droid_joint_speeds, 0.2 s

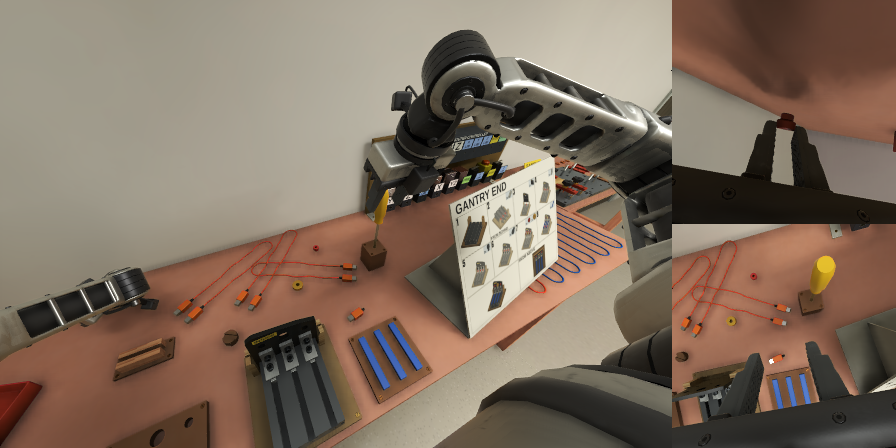R joints 91 68 -69 131 -94 97 -118, 386 -250 310, 37 0 -93, 0 -100 0, 44. L joints 71 25 -113 50 -149 71 120, 624 400 44, 44 75 -50, -87 50 0, 17. Torso joints 473. Base. Camera 118 -35 536, 70 -31 -64, -41 -91 0

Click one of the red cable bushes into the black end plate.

[0.00, 0.00, 0.00, 0.00, 0.00, 0.00, 0.00, 0.60, 0.33, 0.28, 0.05, 0.58, 0.04, 0.31, -0.12, 1.00, 0.000, 0.000, 0.000, 0.00]
